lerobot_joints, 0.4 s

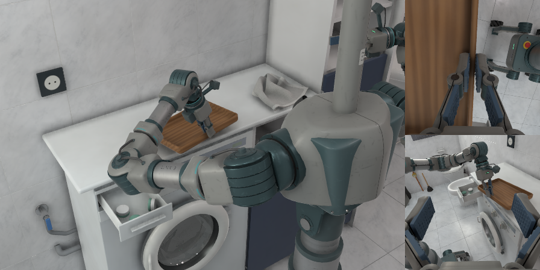R joints 4 46 57 132 -46 83 -14, 278 -316 333, 41 91 -7, 90 -41 -11, 96. L joints 69 24 -61 100 -100 90 -14, 477 -1 63, -2 -39 -92, -99 -12 7, 6. Torso joints 330. Base. Camera -529 762 925, 66 -49 -57, -60 -80 -1
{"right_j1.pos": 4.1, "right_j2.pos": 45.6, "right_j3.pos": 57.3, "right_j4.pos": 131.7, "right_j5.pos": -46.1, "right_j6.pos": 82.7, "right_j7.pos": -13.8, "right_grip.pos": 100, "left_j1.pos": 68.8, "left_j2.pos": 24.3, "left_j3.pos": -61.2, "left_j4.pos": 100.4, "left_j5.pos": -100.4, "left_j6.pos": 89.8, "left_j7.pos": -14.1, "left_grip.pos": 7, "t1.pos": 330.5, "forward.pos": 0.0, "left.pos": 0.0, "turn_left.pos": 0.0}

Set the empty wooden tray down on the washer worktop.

{"right_j1.pos": 4.1, "right_j2.pos": 45.5, "right_j3.pos": 57.5, "right_j4.pos": 131.8, "right_j5.pos": -46.0, "right_j6.pos": 82.8, "right_j7.pos": -13.8, "right_grip.pos": 100, "left_j1.pos": 73.1, "left_j2.pos": 16.6, "left_j3.pos": -64.2, "left_j4.pos": 81.7, "left_j5.pos": -101.0, "left_j6.pos": 89.0, "left_j7.pos": -34.4, "left_grip.pos": 0, "t1.pos": 330.6, "forward.pos": 0.0, "left.pos": -0.1, "turn_left.pos": 0.0}
